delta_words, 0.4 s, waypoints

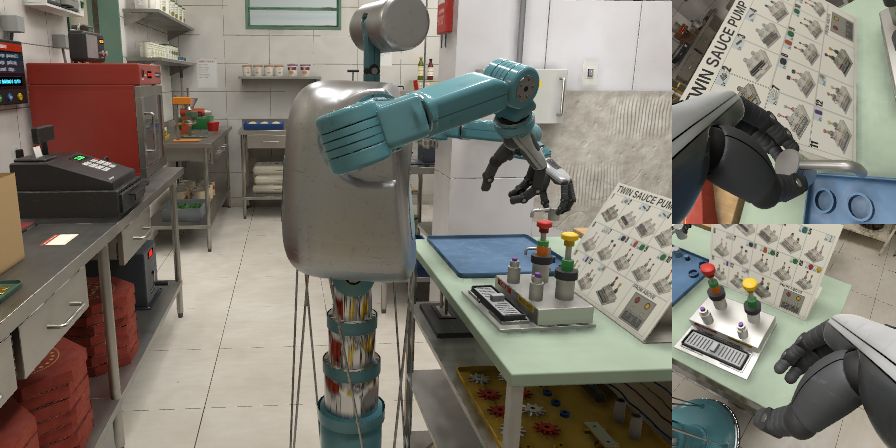R 302 194 1094, -36 83 43, 93 33 14, 40, tips 15 19 125, 21 74 125, 4 74 125. L 596 342 1627, 1 100 1, -69 0 73, 21, tips 15 -30 124, 24 -65 125, 6 -66 125. Base. Camera 529, 0 23 97, 100 0 0

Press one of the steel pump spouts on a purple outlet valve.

R right 0 close 1t500500500i500499500m500500499 L left 54 up 53 near 126 ccw 2 tipleft 1 close 15t504472489i497516495m499512495 B500500500
